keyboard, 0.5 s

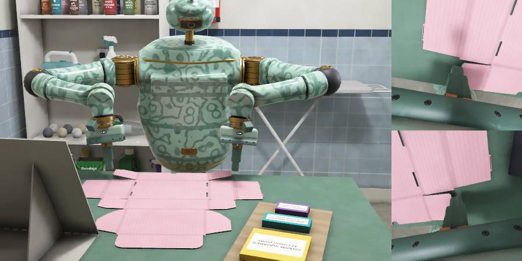R -264 459 1434, 11 98 -15, -99 11 0, 0. L 121 460 1425, -9 99 -14, -100 -9 4, 0. Base. Camera 500, 0 24 97, 100 0 0

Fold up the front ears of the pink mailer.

R> d4 f11 s2 q2 l10 L> a3 f13 w1 e1 j10
